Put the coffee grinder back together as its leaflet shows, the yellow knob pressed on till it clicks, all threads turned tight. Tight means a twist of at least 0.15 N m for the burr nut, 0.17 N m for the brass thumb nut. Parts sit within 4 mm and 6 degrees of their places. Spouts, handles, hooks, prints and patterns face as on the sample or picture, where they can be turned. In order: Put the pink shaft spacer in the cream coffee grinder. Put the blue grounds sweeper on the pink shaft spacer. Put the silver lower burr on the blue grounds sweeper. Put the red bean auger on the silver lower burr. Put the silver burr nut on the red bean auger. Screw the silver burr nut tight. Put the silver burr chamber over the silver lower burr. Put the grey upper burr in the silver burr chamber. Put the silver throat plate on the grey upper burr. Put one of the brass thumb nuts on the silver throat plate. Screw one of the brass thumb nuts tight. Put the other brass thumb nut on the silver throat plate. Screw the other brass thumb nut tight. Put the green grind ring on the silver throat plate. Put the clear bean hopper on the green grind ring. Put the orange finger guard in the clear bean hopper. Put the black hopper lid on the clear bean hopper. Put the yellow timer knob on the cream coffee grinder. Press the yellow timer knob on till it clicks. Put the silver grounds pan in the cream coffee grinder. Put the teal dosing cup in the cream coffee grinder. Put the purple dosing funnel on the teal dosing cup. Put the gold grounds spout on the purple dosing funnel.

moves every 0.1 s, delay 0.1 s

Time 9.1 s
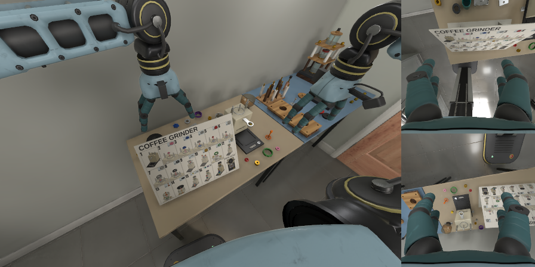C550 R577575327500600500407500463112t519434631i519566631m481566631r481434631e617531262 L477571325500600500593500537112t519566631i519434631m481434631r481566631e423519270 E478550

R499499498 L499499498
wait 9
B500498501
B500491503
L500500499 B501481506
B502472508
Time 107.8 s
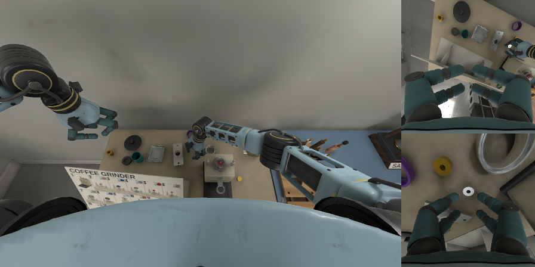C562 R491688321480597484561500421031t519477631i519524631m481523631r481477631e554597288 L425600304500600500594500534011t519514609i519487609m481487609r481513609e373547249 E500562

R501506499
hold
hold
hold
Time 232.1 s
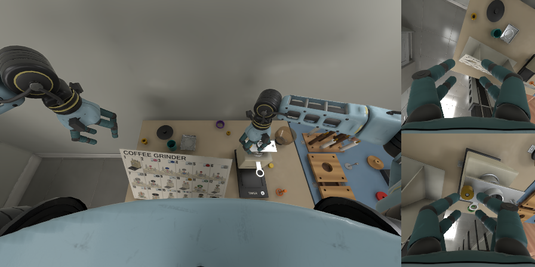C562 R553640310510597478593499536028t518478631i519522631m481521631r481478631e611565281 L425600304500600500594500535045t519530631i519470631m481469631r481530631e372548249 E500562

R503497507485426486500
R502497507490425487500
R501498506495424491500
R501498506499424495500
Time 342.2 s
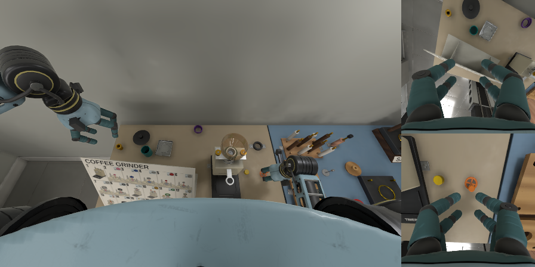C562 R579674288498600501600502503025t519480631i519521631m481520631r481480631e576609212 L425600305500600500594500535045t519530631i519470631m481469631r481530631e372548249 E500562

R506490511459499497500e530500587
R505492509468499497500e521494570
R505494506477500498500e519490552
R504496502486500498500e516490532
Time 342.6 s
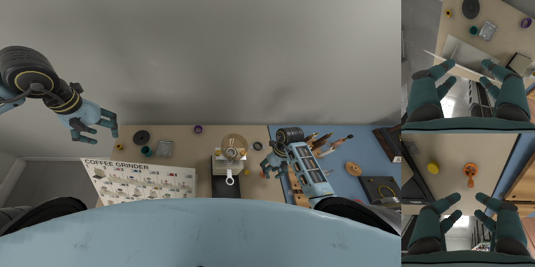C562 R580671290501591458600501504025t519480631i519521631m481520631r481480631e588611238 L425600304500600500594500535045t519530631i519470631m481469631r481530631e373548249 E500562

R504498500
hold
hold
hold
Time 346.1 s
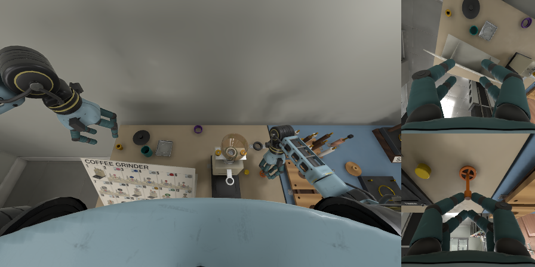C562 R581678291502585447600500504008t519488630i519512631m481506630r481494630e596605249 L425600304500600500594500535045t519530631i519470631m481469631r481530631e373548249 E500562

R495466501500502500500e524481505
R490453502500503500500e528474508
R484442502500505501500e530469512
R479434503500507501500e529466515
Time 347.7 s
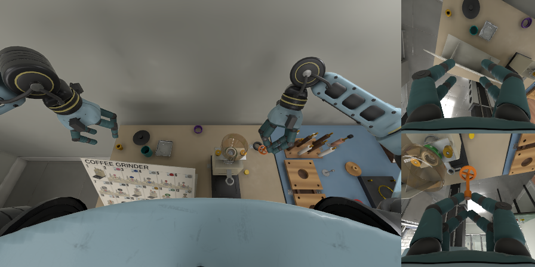C562 R554606297486585450597500474008t519488630i519512631m481506630r481494630e616569272 L425601304500600500594500535045t519530631i519470631m481469631r481530631e372548249 E500562

R441486511499519501500
R446498510499517501500
R460506507500513501500
R473509505
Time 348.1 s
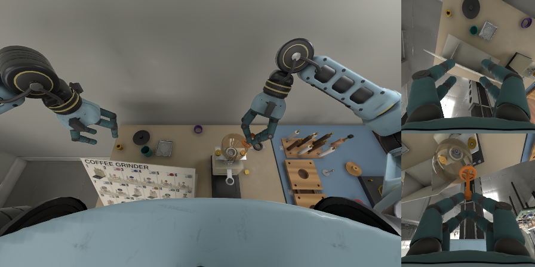C562 R537600300477585452590500457008t519488630i519512631m481506630r481494630e609567282 L425600304500600500594500535045t519530631i519470631m481469631r481530631e373548249 E500562

R486507502501505501500
hold
hold
hold
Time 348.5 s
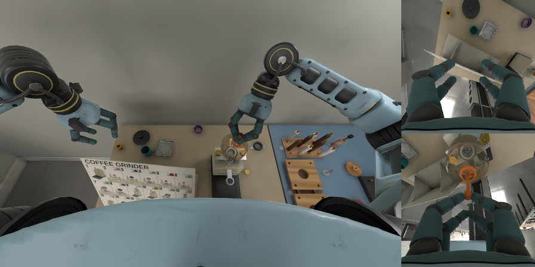C562 R530602302474585454587500450008t519488630i519512631m481506630r481494630e606568284 L425600304500600500594500535045t519530631i519470631m481469631r481530631e373548249 E500562

R500500499
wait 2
R500503499
R500506499
R499513498
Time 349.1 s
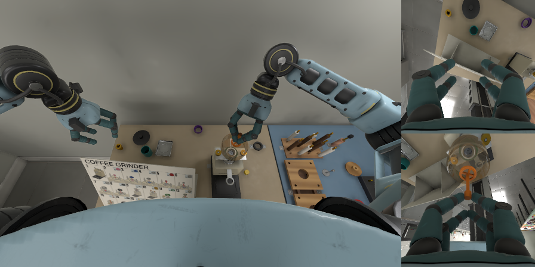C562 R529602302473585455587501450008t519488630i519512631m481506630r481494630e606569284 L425600304500600500594500535045t519530631i519470631m481469631r481530631e373548249 E500562

R499518498
R499524498501500499500
R500527498
R500529498
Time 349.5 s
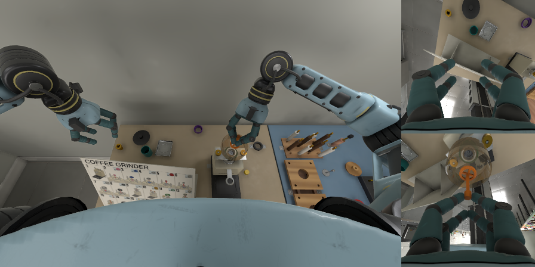C562 R529607302473585454587500450008t519488630i519512631m481506630r481494630e606570284 L425600304500600500594500535045t519530631i519470631m481469631r481530631e373548249 E500562

R500530499
R500529499
R501525499
R501519498
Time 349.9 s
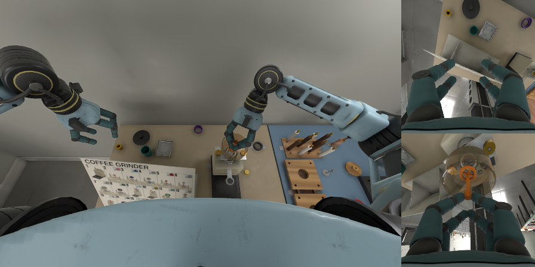C562 R529616302474585455587500450008t519488630i519512631m481506630r481494630e606573283 L425600304500600500594500535045t519530631i519470631m481469631r481530631e373548249 E500562

R501512499
hold
R500503499
hold
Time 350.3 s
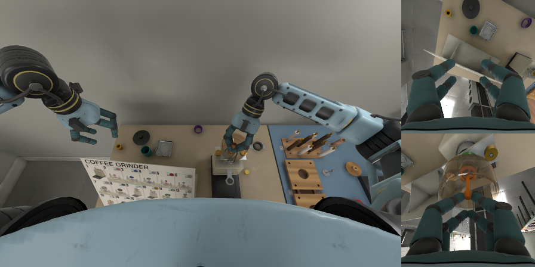C562 R529621302474585455587500450008t519488630i519512631m481506630r481494630e605575282 L425600304500600500594500535045t519530631i519470631m481469631r481530631e373548249 E500562

hold
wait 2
R501500499
R501501499
R501503499
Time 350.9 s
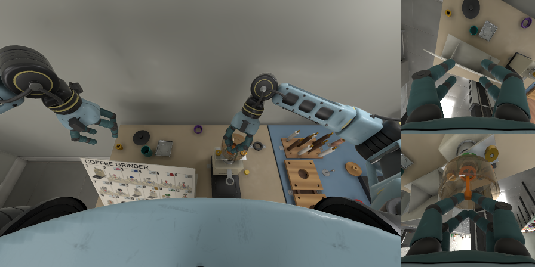C562 R529622302474585455587500450008t519488630i519512631m481506630r481494630e605575282 L425600304500600500594500535045t519530631i519470631m481469631r481530631e373548249 E500562

R501505499
R500506499
R500506499
R500505499
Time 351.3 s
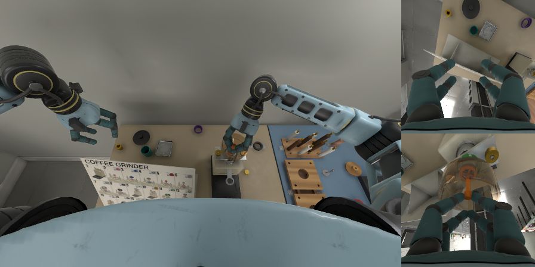C562 R529623302474585455587500450008t519488630i519512631m481506630r481494630e605576282 L425600304500600500594500535045t519530631i519470631m481469631r481530631e373548249 E500562

hold
R501502498
hold
hold
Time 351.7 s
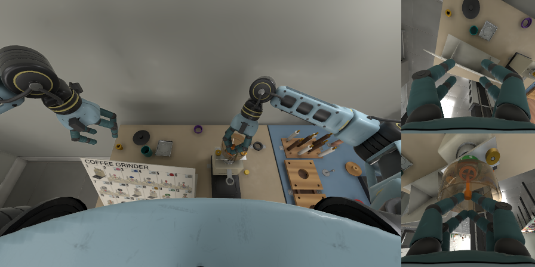C562 R529625302474585455587500450008t519488630i519512631m481506630r481494630e605576281 L425600304500600500594500535045t519530631i519470631m481469631r481530631e373548249 E500562

hold
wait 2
Rt500503499i500494498m500496498r500504498 L500504502499497500500t500495500i500505500m500505500r500495500
Rt500499500i500501500m500501500r500501500 L499510505499493499500
Rt500498500i500502500m500502500r500498500 L498522512497485499500m500505500
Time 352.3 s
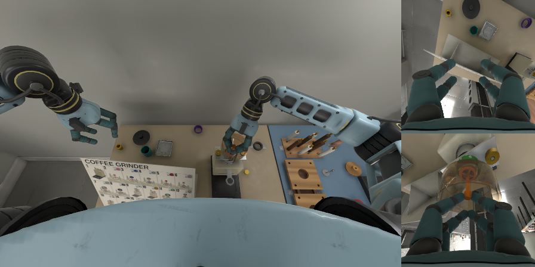C562 R529625302474586455587500450009t519487631i519512631m481506631r481493630e605576281 L425601305500600499593500537038t519527631i519473631m481472631r481527631e373548249 E500562

Rt500496500i500504500m500504500r500496500 L496533519496478498500t500496500i500505500m500505500r500496500
R500496500t500494500i500506500m500509500r500491500 L495544526495471496500i500504499m500505499r500496499
R500491500t500496500i500504500m500509500r500491500 L493552531495465495500i500502500m500503500r500497500
R500480499t500499500m500507500 L492558533494461494500t500497499i500505499m500505499r500495499
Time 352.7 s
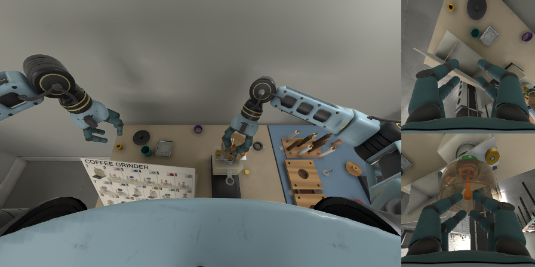C562 R529624302474586455587500450019t519482631i519517631m481512631r481488630e605576281 L424611311504600495583500556031t519523631i519477631m481477631r481524631e373549253 E500562

R501469499m500504500 L492560534495460494500t500501500i500499500m500499500r500501500
R505459499501500500500 L492561534496459494500t500500501i500500501m500499501r500501501
R511454499502500498500 L492561535497459493500t500501501r500501501e512513529
R524458499506500496500r500499500 L491562535497459493500
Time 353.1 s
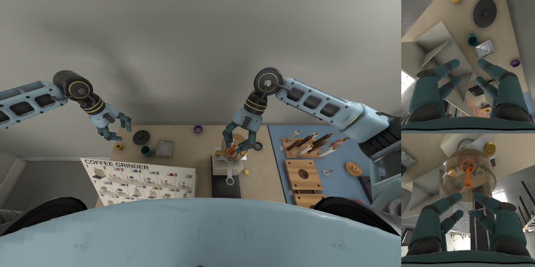C562 R529615302474586456587500450020t519482631i519518631m481518631r481483630e606573282 L422629321513599492552500585030t519523631i519477631m481477631r481523631e376552262 E500562

R538465500511500494500 L491561535498459492500
R553475500515500491500 L491561535500459492500
R565482501519500489500 L491561534501459492500
R572488500521500487500 L492561534502458492500
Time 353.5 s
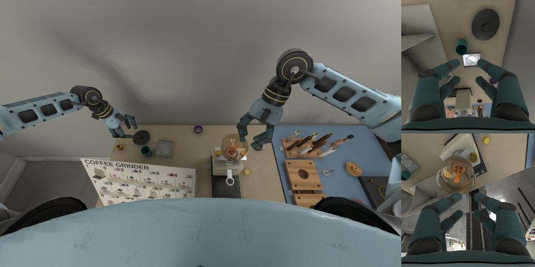C562 R541605302480592467586501450020t519482631i519518631m481518631r481482630e612566278 L420649332525597496512501599030t519523631i519477631m481477632r481523631e381558270 E500562

R574490501522500487500 L492560534502459492500
R570492501520500487500 L492557531503461493500
R563492501518500488500 L492551528503465493500
R549494500514499490500 L494540522503473495500
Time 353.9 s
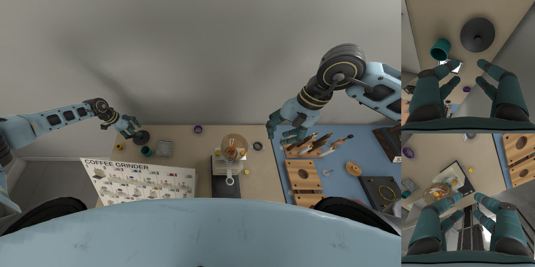C562 R563602304492599488586501449020t519482631i519518631m481518631r481482630e623557261 L417667343532594509470501595030t519523631i519478631m481477632r481523631e387568277 E500562

R535495499510499493500 L496528516503480497500
R521497499506500495500 L497516509
hold
hold
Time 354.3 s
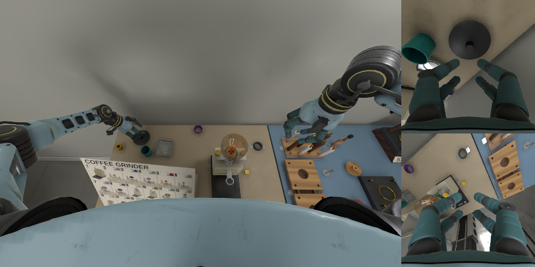C562 R574600304499600500586500450020t519482631i519518631m481518631r481482630e626550249 L416676349533593518451501587030t519523631i519478631m481477632r481523631e392576280 E500562

R501500499 L500501500501499500500
L500500499
hold
hold
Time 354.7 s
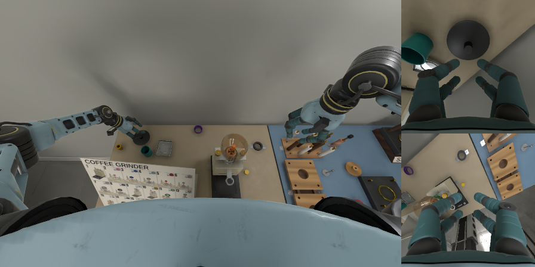C562 R574601304500600500586500450020t519482631i519518631m481518631r481482630e627550248 L416676349532593519450500587030t519523631i519478631m481477632r481523631e392576280 E500562

L501503499
L501507500
L502515500
L502520500
L502523499
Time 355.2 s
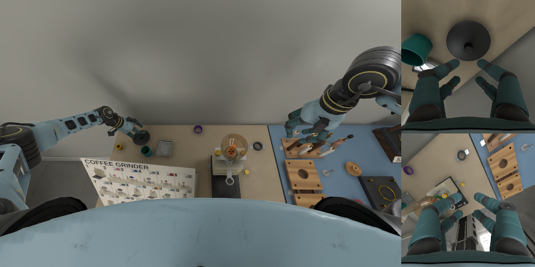C562 R574601304500600500586500450020t519482631i519518631m481518631r481482630e627550248 L416678349532593519450500587030t519523631i519478631m481477632r481523631e394577280 E500562

L501522499
L501520499
L500516499
L500512499
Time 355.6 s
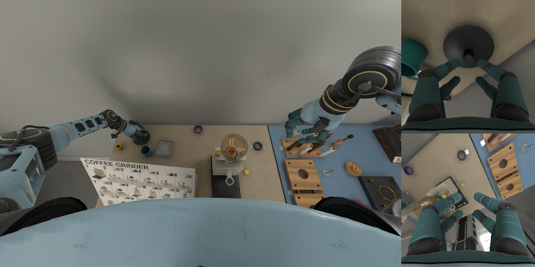C562 R574601304500600500586500450020t519482631i519518631m481518631r481482630e627550248 L417686349533593518450500587030t519523631i519478631m481477632r481523631e400584282 E500562

hold
L500504499
hold
hold
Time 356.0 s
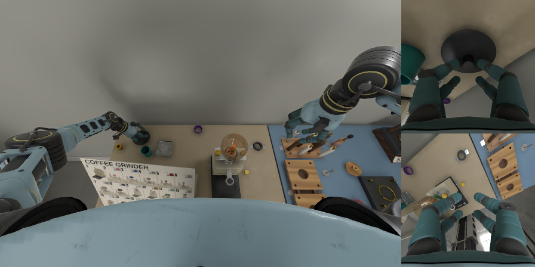C562 R574601304500600500586500450020t519482631i519518631m481518631r481482630e626550248 L416688349532593518450500587030t519523631i519478631m481477632r481523631e402585282 E500562

hold
hold
Lt500488500i500512500m500513500r500488500
hold
Lt500497499i500505499m500505499r500496499
